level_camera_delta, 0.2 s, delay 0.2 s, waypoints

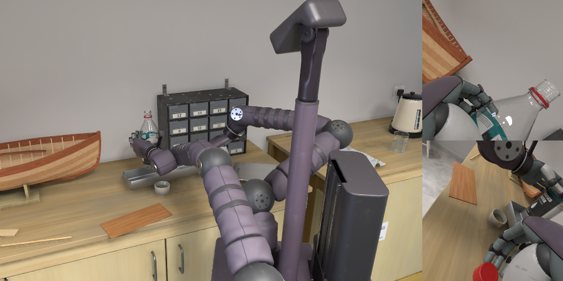R 29 712 1395, 0 100 0, -99 0 -10, 27, tips 15 20 139, 21 63 141, 4 62 140, -12 57 136, -27 60 121. L -242 595 1475, 12 0 99, 99 1 -12, 61, tips 15 -4 140, 21 -80 140, 4 -80 140, -12 -80 136, -28 -80 120. Camera 806, 0 39 92, 100 -1 0

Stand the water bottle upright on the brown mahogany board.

R480451485501501500486t501517496i499487495m500494498r500500500 L494501413500500500486t499483499i500509499m500504499r500503499l500502500
